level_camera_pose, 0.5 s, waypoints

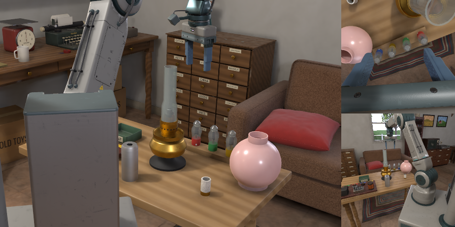R 94 328 1300, 4 100 3, -57 0 82, 77. Base. Camera 1460, 1 36 93, 100 -3 0
R524582575504600503443500582077 B500500500

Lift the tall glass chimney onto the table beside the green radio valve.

R499577575500600500445500584074
